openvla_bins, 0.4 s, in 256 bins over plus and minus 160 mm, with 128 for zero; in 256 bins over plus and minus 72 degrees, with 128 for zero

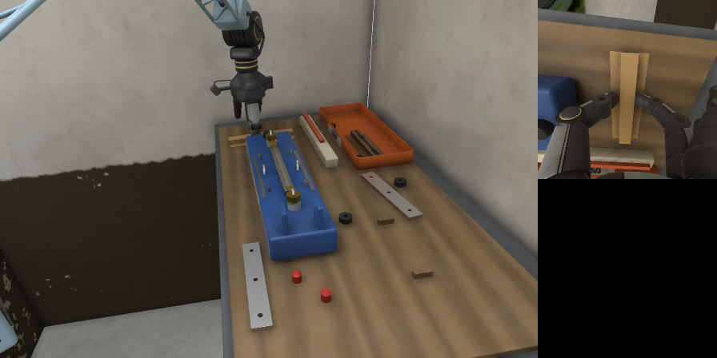R -43 -133 1065, 8 86 51, -19 -49 85, 25, tips 0 -26 176, 30 124 157, 0 22 178, -30 125 157. Camera 455, -7 -86 -50

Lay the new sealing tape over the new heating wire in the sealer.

128 128 128 128 128 128 15 128 130 127 128 124 131 128 121 126 128 124 131
